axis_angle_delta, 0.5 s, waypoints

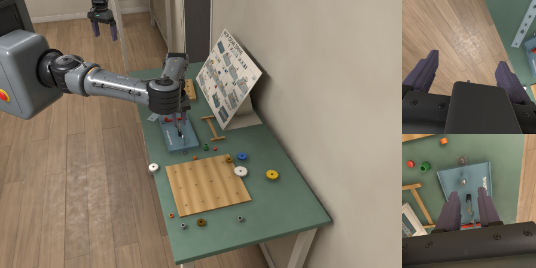R 331 -478 160, 1 0 -100, -67 74 -1, 30. L 529 20 372, 0 0 -100, 0 -100 0, 94. Base. Camera -649 -1059 1067, 68 33 -65, 44 -90 0

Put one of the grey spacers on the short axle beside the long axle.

right position: -16.8 -9.7 -3.0; rotation: -0.06 1.00 0.06 0.3
left position: 0.0 0.0 0.0; rotation: 0.94 -0.34 0.06 0.1
base: 0.0 0.0 0.0
